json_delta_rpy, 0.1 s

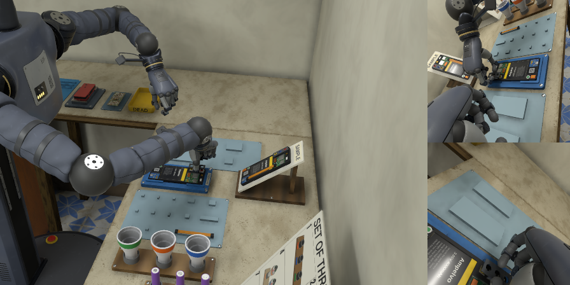R 551 33 832, 0 -1 -100, -1 100 -1, 7, tips 18 31 107, 18 61 108, 7 45 62, -10 42 56, -22 42 51. L 405 188 921, 0 0 -100, -67 75 -1, 12, tips 17 -28 106, 17 -66 108, 6 -43 74, -10 -40 66, -21 -39 60. Base. Camera 714 -1049 1644, -9 83 -55, 99 13 3

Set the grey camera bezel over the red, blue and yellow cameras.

{"right": {"grip": 0.00}, "left": {"grip": 0.13}}
